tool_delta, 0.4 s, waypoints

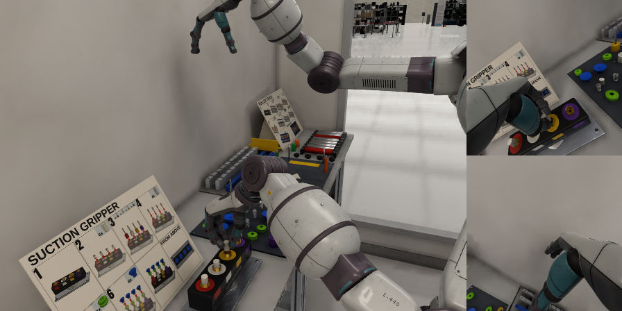R -70 88 1226, 0 100 0, -91 0 42, 119, tips 21 -14 152, 30 130 154, 6 130 155. L -37 547 789, 0 100 0, 91 0 -42, 6, tips 21 -45 154, 33 -72 155, 9 -71 154. Base. Camera 670, -1 36 93, 100 4 0

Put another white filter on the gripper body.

R500500500 L500501515500500500494t500497499i500502500m500502499 B500500500
